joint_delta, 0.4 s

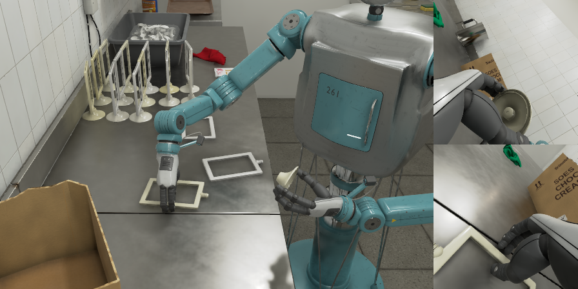R joints 46 26 -30 70 53 -64 -24, 602 -227 15, 0 1 -100, 79 61 0, 28, tips 15 26 125, 24 68 125, 7 68 125. L joints 13 31 -42 101 29 23 103, 461 55 165, 16 -91 39, -98 -17 -1, 79, tips 15 -1 124, 21 -96 125, 4 -92 125. Torso joints 337. Camera 1168 500 767, -61 -60 -52, -70 71 1

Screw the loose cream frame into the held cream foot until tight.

R500499500497500502498491t500505500i500495500m500496500 L501500500499500500500485t501487500i500510501m500502500
